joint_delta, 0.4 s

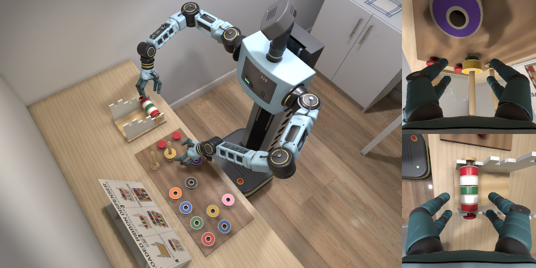R joints 66 86 -73 102 103 -65 9, 470 -377 152, 24 33 -91, 97 0 26, 66, tips 19 -41 131, 19 41 131, -19 41 131, -19 -42 131. L joints 88 31 -115 101 -121 28 124, 509 -16 80, 36 -53 -77, 83 56 0, 72, tips 19 44 131, 19 -44 131, -19 -44 131, -19 44 131. Torso joints 693. Base. Camera 860 525 1333, -33 -40 -86, -81 59 4

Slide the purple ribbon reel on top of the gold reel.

R500499500498500500499501t500500500m500500500r500500500 L464599507612382529561499t500500500i500499500m500500500r500500500 B500500500
